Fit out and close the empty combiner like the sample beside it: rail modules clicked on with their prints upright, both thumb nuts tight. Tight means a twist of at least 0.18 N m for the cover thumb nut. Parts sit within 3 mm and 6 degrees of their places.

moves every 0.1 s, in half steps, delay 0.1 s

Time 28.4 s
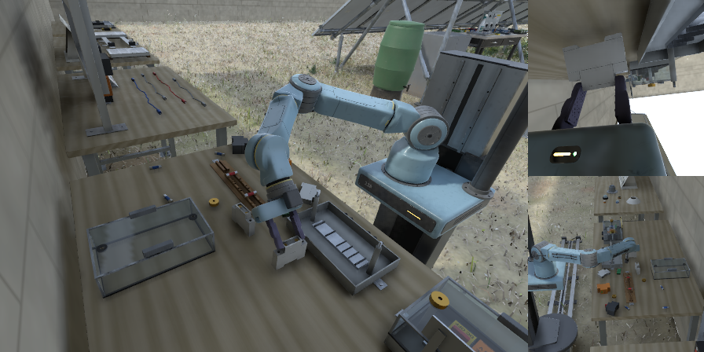C534 R523615358539568438585500553044e531569467

R498508498
R500508498
R500510500
R500510500
R500510500
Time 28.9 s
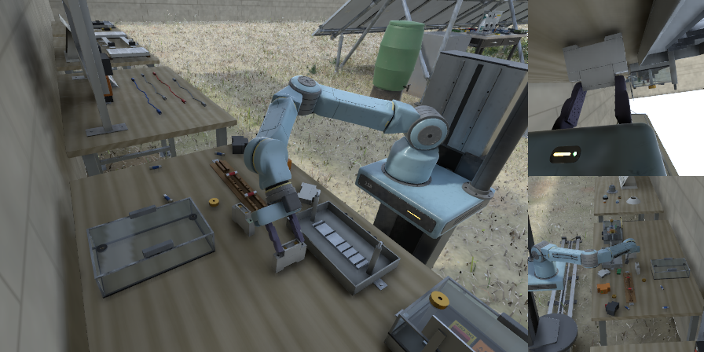C534 R523617358540569439585499553044e531570466

R500508500
R500508500
R500510500
R500500500
hold
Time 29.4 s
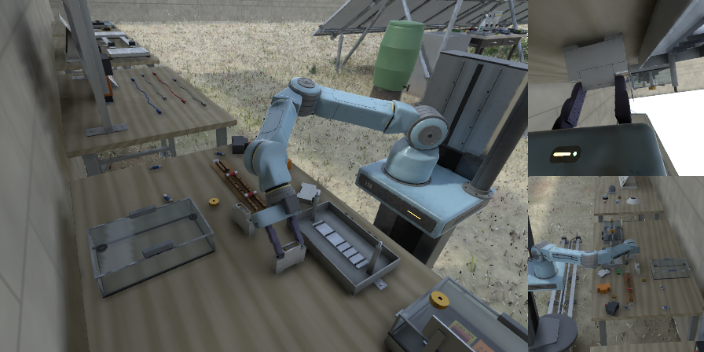C534 R523618358540568439585499553044e530571466

hold
hold
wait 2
R500500500500500500510
hold
hold
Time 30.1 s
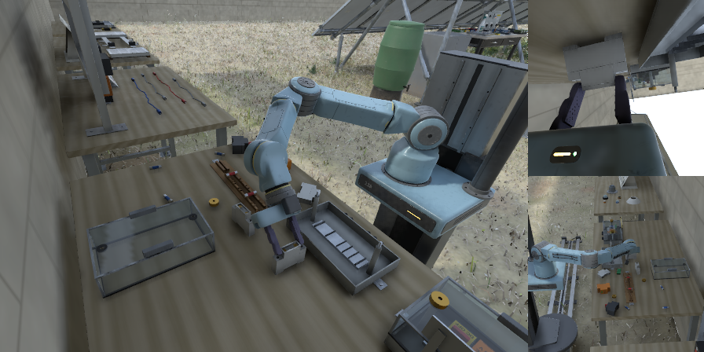C534 R523618358540569439585499553055e531570466

hold
R500500500502500500500
R502500502509500505500
R504502503520500513500
R504504501533500521500
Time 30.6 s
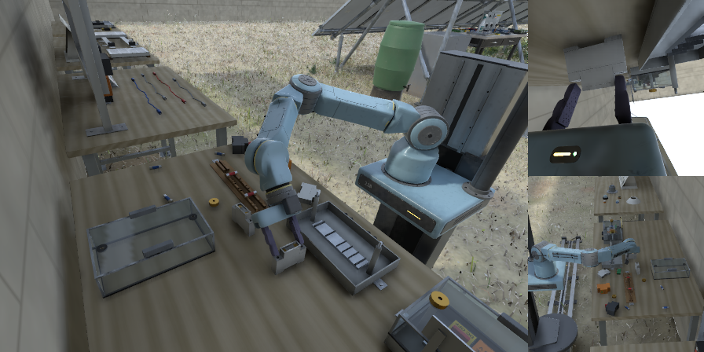C534 R523619358536574444585498553055e532565464

R502506498545500527500
R502504498548498531500
R500502500548498531500
R498502500548500531500e541438411
R498502500543500526500
